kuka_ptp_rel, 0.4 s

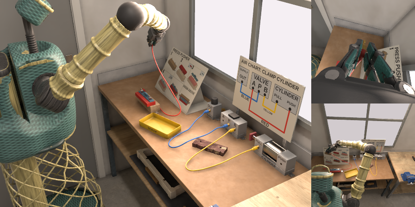R joints 138 21 46 101 2 -35 112, 726 120 387, 4 74 -67, 100 -5 0, 15. Torso joints 629. Camera -91 -1729 1109, 35 79 -49, 90 -43 -5

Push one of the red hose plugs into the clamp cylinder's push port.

PTP_REL {A1 1.92, A2 0.69, A3 -0.20, A4 -0.69, A5 0.23, A6 -2.43, A7 0.79}
GRIP(0.4)
